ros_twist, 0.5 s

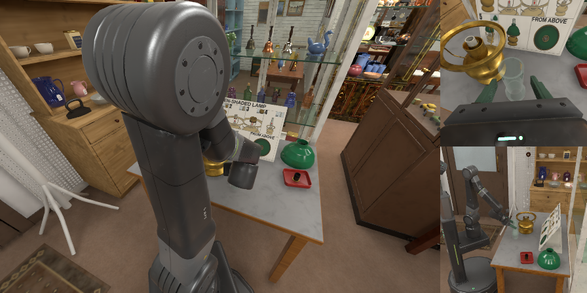R 353 -276 137, 72 -30 -63, -39 -92 -1, 72. Camera -90 -32 643, 73 -28 -62, -36 -93 0

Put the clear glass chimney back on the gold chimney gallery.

twist: {linear: {x: 0.014, y: -0.008, z: -0.019}, angular: {x: 0.00, y: 0.00, z: 0.00}}
gripper: {position: 0.072}
